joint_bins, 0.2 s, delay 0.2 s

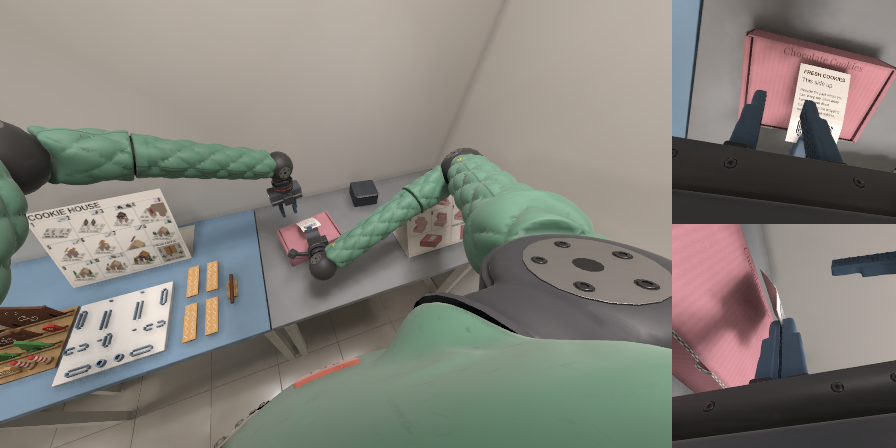R joints 63 48 -115 124 -23 -93 22, 644 -212 146, 94 -19 -30, 30 -1 95, 0. L joints 94 6 -118 90 93 -62 81, 726 -168 195, 0 0 -100, -2 -100 0, 35. Torso joints 923. Base. Head -29 50. Camera 134 -42 827, 55 -31 -77, -49 -87 0

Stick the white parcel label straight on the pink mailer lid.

124 126 126 122 123 131 132 0 118 117 127 113 126 130 127 81 129 128 128 128 128 128
